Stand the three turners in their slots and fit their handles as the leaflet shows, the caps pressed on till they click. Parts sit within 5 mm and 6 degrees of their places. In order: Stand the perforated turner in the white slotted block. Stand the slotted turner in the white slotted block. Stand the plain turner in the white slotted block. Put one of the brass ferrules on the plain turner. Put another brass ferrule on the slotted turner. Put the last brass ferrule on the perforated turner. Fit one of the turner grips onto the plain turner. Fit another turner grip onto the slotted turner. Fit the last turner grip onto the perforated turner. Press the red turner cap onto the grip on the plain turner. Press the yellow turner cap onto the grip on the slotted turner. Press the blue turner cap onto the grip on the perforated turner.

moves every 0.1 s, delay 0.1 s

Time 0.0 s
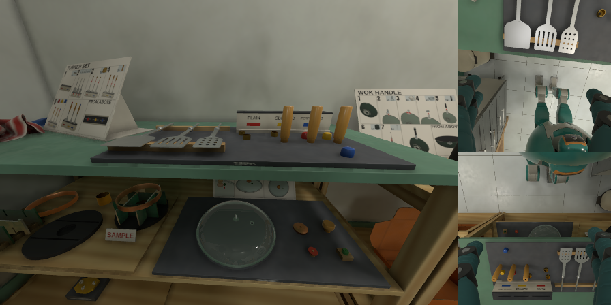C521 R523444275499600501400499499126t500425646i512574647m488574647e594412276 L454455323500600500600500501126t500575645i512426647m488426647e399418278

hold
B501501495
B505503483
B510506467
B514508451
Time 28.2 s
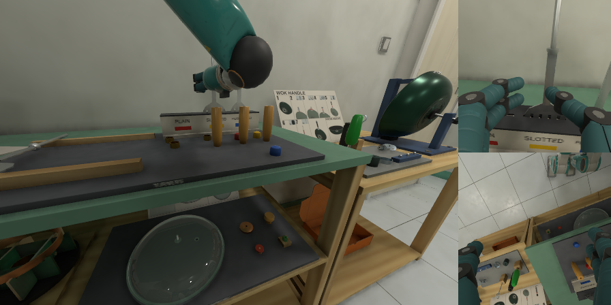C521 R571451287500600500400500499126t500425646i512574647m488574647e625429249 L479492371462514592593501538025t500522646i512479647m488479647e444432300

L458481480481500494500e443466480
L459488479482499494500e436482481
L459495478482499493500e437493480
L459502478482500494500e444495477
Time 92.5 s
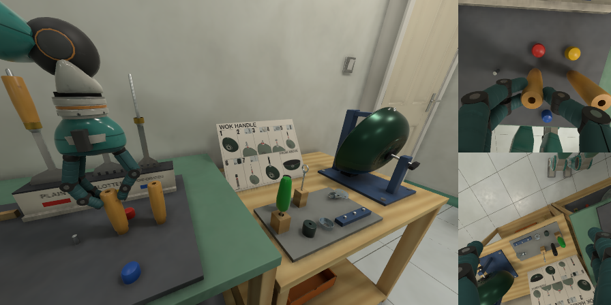C521 R571458283500600500400500499126t500425646i512574647m488574647e623436242 L441546311500600500593500537017t500517645i512484646m488482646e385463269

L500490500
L500478500
L498464503
L496455505
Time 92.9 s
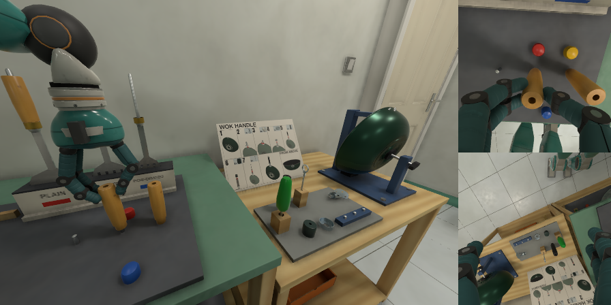C521 R571458283500600500400500499126t500425646i512574647m488574647e623436242 L441540311500600500593500537017t500517645i512484646m488483646e384459268

L491451510e498477492
L488451514e500478493
L487451515e501481494
L488451515
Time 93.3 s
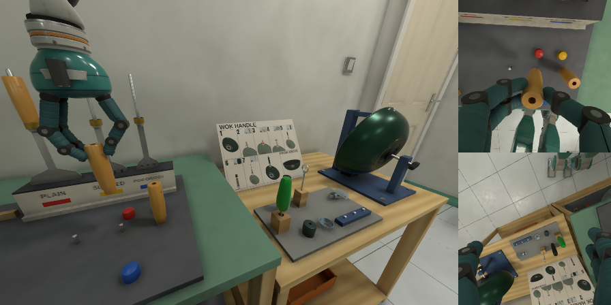C521 R571458283500600500400500499126t500425646i512574647m488574647e623436242 L437519316500600500593500537017t500517645i512484646m488483646e384450264

L487451514
L487451514
L488450514
L489450514
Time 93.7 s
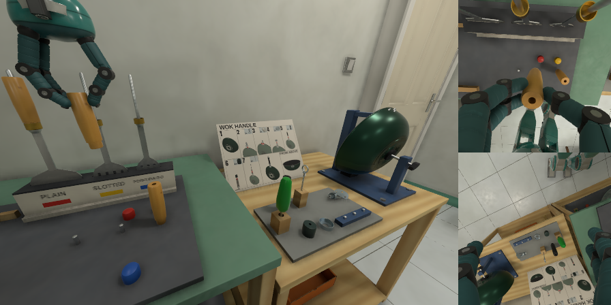C521 R571458283500600500400500499126t500425646i512574647m488574647e623436242 L431498322500600500593500537017t500517645i512484646m488483646e386444264

L487452515
L486454517
L483456520e519483507
L482460521t500485494i500512496m500513496
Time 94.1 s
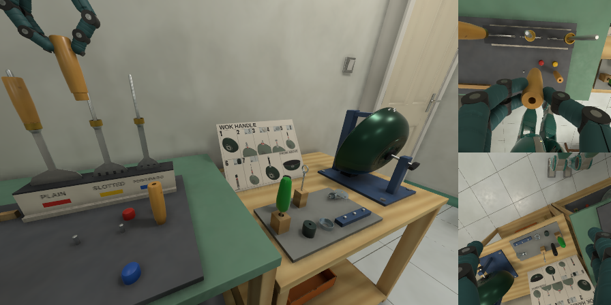C521 R571458283500600500400500499126t500425646i512574647m488574647e623436242 L425477329500600500593500537017t500517645i512484646m488483646e393437266

L485470518t500486495i500511497m500512496
L490480513t500484493i500512495m500514495
L494491508t500482492i500514494m500515494
L497497503t500487495i500510496m500511496
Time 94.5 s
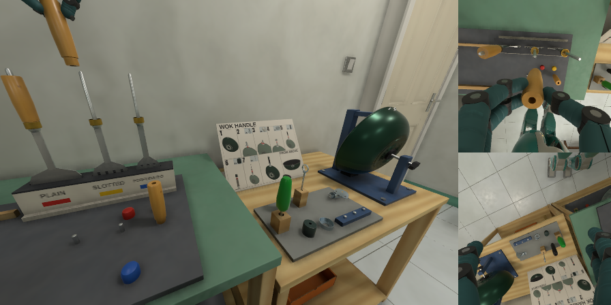C521 R571457283500600501400500499126t500425646i512574647m488574647e623436242 L420465335500600500593500537016t500517645i512484646m488483646e399434269

L499499501i500509497
Le501496498
hold
hold
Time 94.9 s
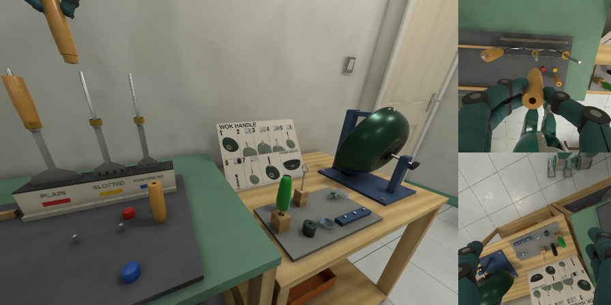C521 R571458283500600500400500499126t500425646i512574647m488574647e623436242 L419465336500600500593500538016t500517645i512485646m488483646e400433270

L497504507
L495504514
L496506514
L497508510
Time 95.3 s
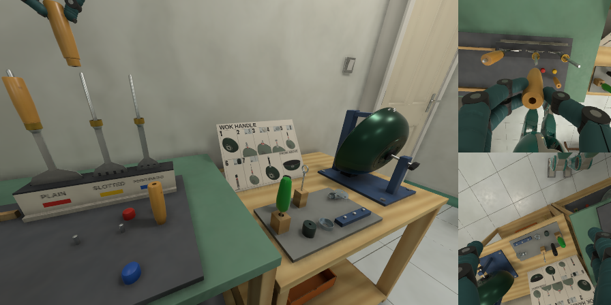C521 R571458283500600500400500499126t500425646i512574647m488574647e623436242 L418466340500600500593500538016t500517645i512485646m488483646e404434272

L498509505
L499508501
L500504500
hold
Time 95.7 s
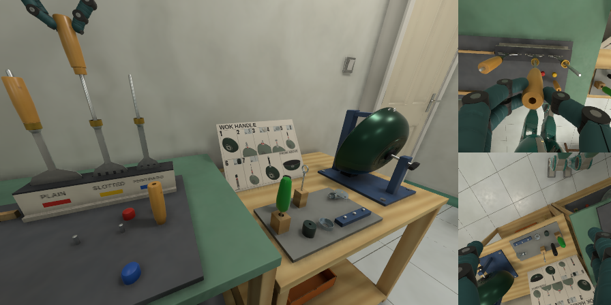C521 R571458283500600500400500499126t500425646i512574647m488574647e623436242 L417469342500600500593500537016t500517645i512485646m488483646e403435273

hold
L500500500
L500502500
L500509500
L501518500
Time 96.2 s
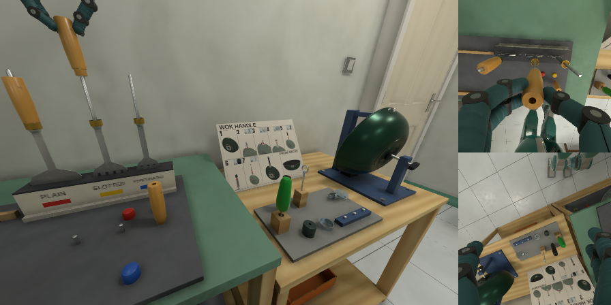C521 R571458283500600500400500499126t500425646i512574647m488574647e623436242 L417470342500600500593500538016t500517645i512485646m488483646e402436273

L501530500
L501538501
L501540501
L502538500
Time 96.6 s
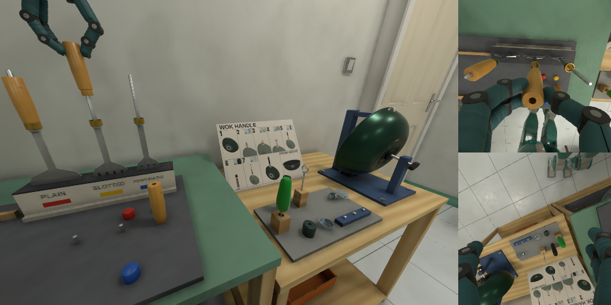C521 R571458283500600500400500499126t500425646i512574647m488574647e623436242 L418484342499600500593501538016t500517645i512485646m488483646e397442272

L501530500
L500521500t500490496i500507498m500509497
L500511500t500497499i500502499m500503499
Lt500501500i500499500m500499500
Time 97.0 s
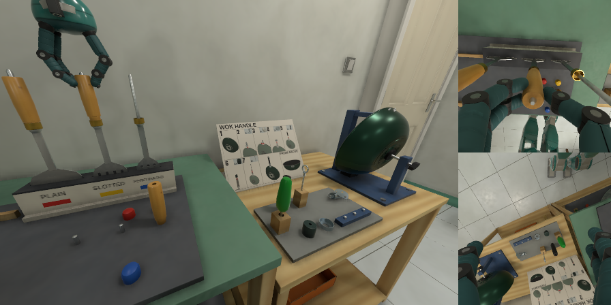C521 R571458283500600500400500499126t500425646i512574647m488574647e623436242 L418496342499600500593501537017t500518645i512484646m488483646e394446272

Lt500502500i500498500m500498500
Lt500503500i500497500m500497500
Lt500504500i500496500m500496500
Lt500508500i500491500m500492500
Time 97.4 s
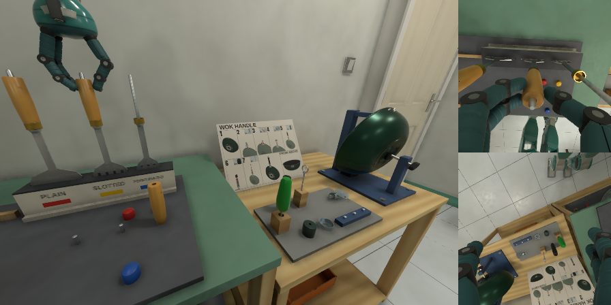C521 R571458283500600500400500499126t500425646i512574647m488574647e623436242 L418496342500600500593500537023t500521645i512482646m488480646e394446272

Lm500494500
hold
Lm500498500
hold
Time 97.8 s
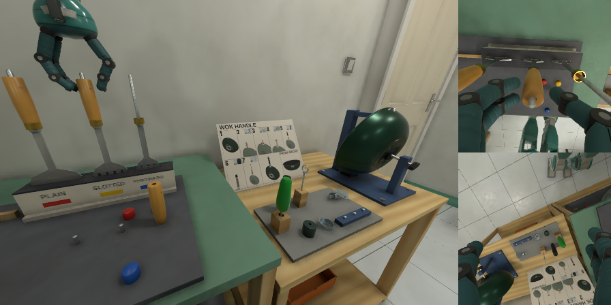C521 R571458283500600500400500499126t500425646i512574647m488574647e623436242 L418496342500600500593500537038t500528645i512473646m488473646e394446272

Li500499500
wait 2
L503497493
L507495484
L510499477
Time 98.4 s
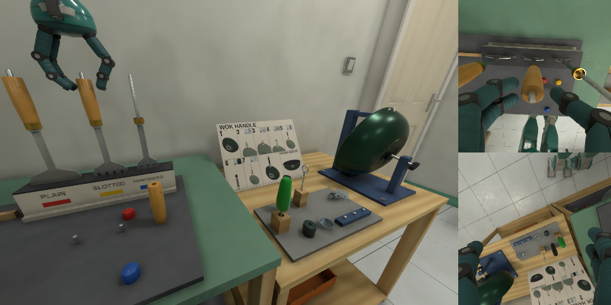C521 R571458283500600500400500499126t500425646i512574647m488574647e623436242 L419495340500600500593500537038t500528645i512473646m488473646e394446271

L512507473
L515519472e484500486
L519529473e488502490
L524535477
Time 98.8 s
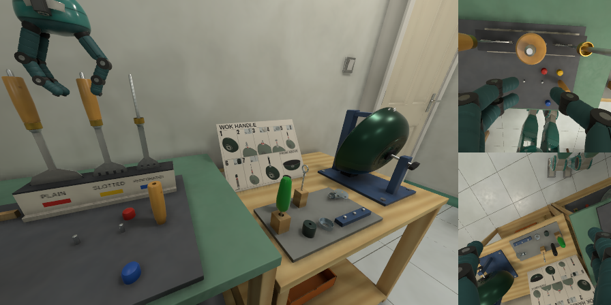C521 R571458283500600500400500499126t500425646i512574647m488574647e623436242 L425500329499600500593500537038t500528645i512473646m488473646e387445266

L528535483
L532536488
L534534493
L535534495
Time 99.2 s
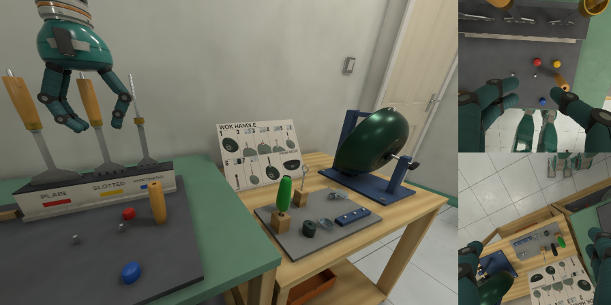C521 R571458283500600500400500499126t500425646i512574647m488574647e623436242 L438515322500600500593500537038t500528645i512473646m488473646e387449267

L535533495
L534532494
L532531494
L524524495e515508512
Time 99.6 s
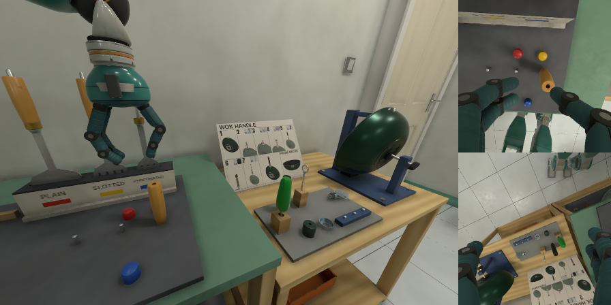C521 R571458283500600500400500499126t500425646i512574647m488574647e623436242 L454532319500600500593501537038t500528645i512473646m488473646e396456276

L516516497
L508508498
L503503499
hold
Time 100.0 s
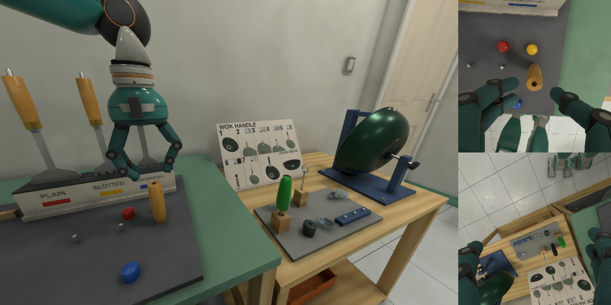C521 R571458283500600500400500499126t500425646i512574647m488574647e623436242 L459536318500600500593500537038t500528645i512473646m488473646e399458279

hold
L500506500
L500512500
L500518500
L500521499
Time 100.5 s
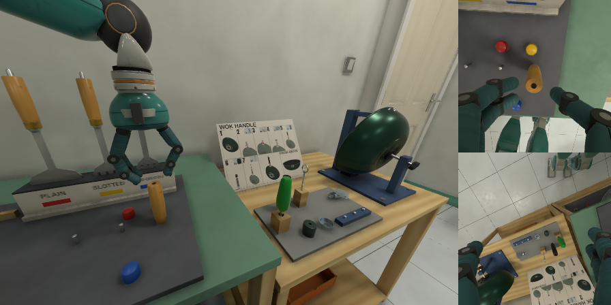C521 R571458283500600500400500499126t500425646i512574647m488574647e623436242 L459539318500600500593500537038t500528645i512473646m488473646e400460279

L500519499
L500513500
L500507500
hold
